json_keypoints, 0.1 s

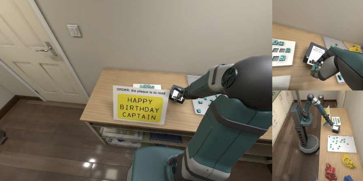R 502 -56 109, 4 28 -96, 83 -54 -12, 9, tips 15 29 124, 16 64 125, 6 43 66. Base. Camera 16 181 747, 63 7 -77, 12 -99 0
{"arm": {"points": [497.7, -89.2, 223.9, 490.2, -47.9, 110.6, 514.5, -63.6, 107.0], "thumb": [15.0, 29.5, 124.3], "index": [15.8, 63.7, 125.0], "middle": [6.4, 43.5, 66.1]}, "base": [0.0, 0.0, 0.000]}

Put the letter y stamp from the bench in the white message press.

{"arm": {"points": [558.2, -31.2, 241.0, 544.9, 5.8, 127.2, 562.9, -2.4, 124.2], "thumb": [15.8, 39.5, 121.8], "index": [16.2, 54.9, 122.8], "middle": [6.4, 43.5, 63.5]}}
